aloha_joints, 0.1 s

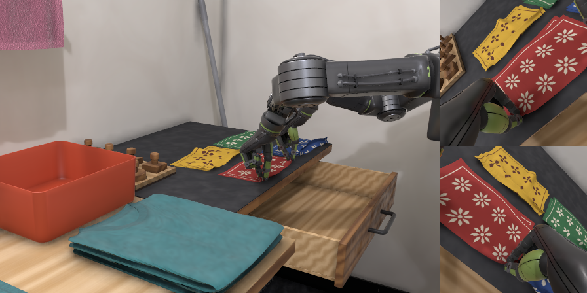R joints 54 19 -60 91 38 -86 47, 515 -40 777, -21 0 -98, 96 18 -21, 0, tips 15 37 126, 17 50 125, 6 44 66, -9 40 58, -21 40 53. L joints 87 44 -107 104 -120 59 -113, 496 170 777, -21 -1 -98, -98 7 21, 0, tips 15 -39 125, 16 -53 126, 6 -44 67, -10 -40 59, -21 -39 54. Torso joints 342. Base. Camera -82 1258 1201, 53 -80 -27, -83 -56 2
[1.518, 0.773, -1.859, 1.807, -2.099, 1.033, -1.975, 0.00, 0.015, -0.039, 0.125, 0.016, -0.053, 0.126, 0.006, -0.044, 0.067, -0.010, -0.040, 0.059, -0.021, -0.039, 0.054, 0.940, 0.337, -1.045, 1.592, 0.668, -1.502, 0.821, 0.00, 0.015, 0.037, 0.126, 0.017, 0.050, 0.125, 0.006, 0.044, 0.066, -0.009, 0.040, 0.058, -0.021, 0.040, 0.053, 0.342, 0.000, 0.000, 0.000]

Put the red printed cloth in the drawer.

[1.520, 0.776, -1.859, 1.811, -2.097, 1.036, -1.975, 0.00, 0.017, -0.061, 0.118, 0.020, -0.034, 0.118, 0.006, -0.044, 0.064, -0.010, -0.041, 0.057, -0.021, -0.040, 0.052, 0.941, 0.337, -1.044, 1.594, 0.668, -1.505, 0.821, 0.00, 0.017, 0.060, 0.118, 0.021, 0.031, 0.117, 0.006, 0.044, 0.064, -0.010, 0.041, 0.058, -0.021, 0.041, 0.051, 0.342, 0.000, 0.000, 0.000]
